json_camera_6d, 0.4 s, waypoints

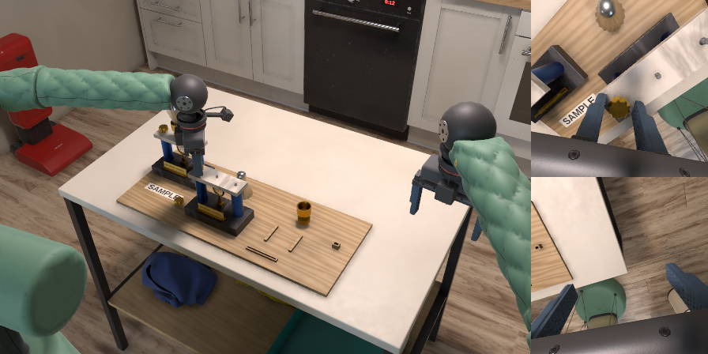R 336 80 1037, 3 77 64, 80 36 -48, 110. L -167 -28 1383, 3 77 64, 9 63 -77, 33. Camera 1013, -3 -77 -64
{"right": {"position": [0.336, 0.080, 1.037], "rotation": [0.599, -0.528, 0.602, 0.800, 0.364, -0.477], "gripper": 0.110}, "left": {"position": [-0.167, -0.028, 1.383], "rotation": [0.995, -0.085, 0.050, 0.092, 0.634, -0.768], "gripper": 0.033}}

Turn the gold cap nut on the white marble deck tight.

{"right": {"position": [0.336, 0.080, 1.037], "rotation": [0.599, -0.528, 0.601, 0.800, 0.364, -0.478], "gripper": 0.110}, "left": {"position": [-0.167, -0.028, 1.383], "rotation": [0.592, -0.532, 0.606, 0.805, 0.358, -0.473], "gripper": 0.033}}
